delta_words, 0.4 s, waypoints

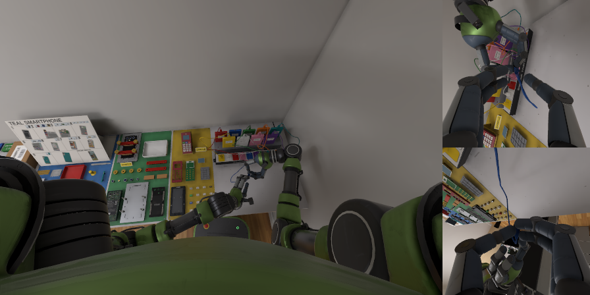R 145 805 273, -54 77 -34, 81 37 -44, 0, tips 0 -9 130, 12 6 130, -12 10 131. L 121 778 226, 51 40 76, 20 80 -56, 26, tips 0 22 146, 12 -21 146, -12 -21 147. Base. Head 3 62. Camera 953, 0 88 47, 100 0 0

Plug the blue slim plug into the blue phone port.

R open 1t500504498i500500500m500496498 L right 8 down 10 away 4 tipaway 5 ccw 9 tipright 8 open 1t500500500i500500500m500500500 B500500500 E500500
